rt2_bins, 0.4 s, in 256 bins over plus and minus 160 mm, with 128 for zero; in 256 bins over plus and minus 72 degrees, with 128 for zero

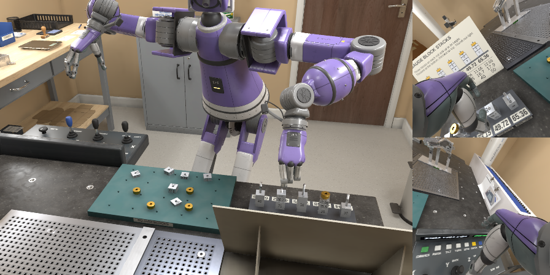R 350 -332 272, 0 0 -100, 95 -30 0, 96, tips 15 -12 123, 21 106 124, 4 106 125, -13 107 122. L 423 406 110, 0 0 -100, -94 -33 0, 19, tips 17 -23 107, 17 -71 109, 6 -43 74, -10 -40 66. Camera 1225 640 695, -76 -44 -48, -50 87 -1

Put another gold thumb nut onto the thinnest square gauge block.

0 128 128 128 128 128 128 0 128 128 128 128 128 128 128 128 128 128 128 128 128 128 128 128 128 128 0 128 153 138 132 104 137 128 80 164 128 128 128
